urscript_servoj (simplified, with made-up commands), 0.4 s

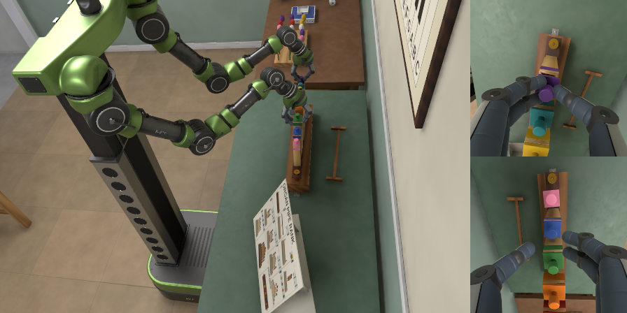R joints -42 34 76 -27 -75 -141, 592 175 334, 6 1 -100, -100 -4 -6, 34, tips 0 -26 145, 12 25 147, -12 25 147. L joints 30 24 87 16 -76 155, 591 487 289, -5 -1 -100, 100 7 -5, 7, tips 0 13 144, 12 -11 146, -12 -12 145. Torso joints 782. Base. Camera 695 -962 1481, -21 62 -76, 98 16 -14
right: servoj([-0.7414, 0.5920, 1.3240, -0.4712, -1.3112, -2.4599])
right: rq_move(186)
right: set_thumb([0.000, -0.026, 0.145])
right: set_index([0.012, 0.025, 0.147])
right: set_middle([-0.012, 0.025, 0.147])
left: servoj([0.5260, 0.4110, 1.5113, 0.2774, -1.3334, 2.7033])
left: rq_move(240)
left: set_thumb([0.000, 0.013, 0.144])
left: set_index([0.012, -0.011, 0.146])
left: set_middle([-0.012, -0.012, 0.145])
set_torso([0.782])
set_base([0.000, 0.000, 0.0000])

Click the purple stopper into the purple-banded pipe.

right: servoj([-0.7410, 0.5893, 1.3284, -0.4707, -1.3127, -2.4610])
left: servoj([0.5262, 0.4061, 1.4992, 0.2786, -1.3166, 2.6978])
left: rq_move(255)
left: set_thumb([0.000, 0.006, 0.141])
left: set_index([0.012, -0.005, 0.143])
left: set_middle([-0.012, -0.006, 0.143])
set_base([0.000, 0.000, -0.0001])
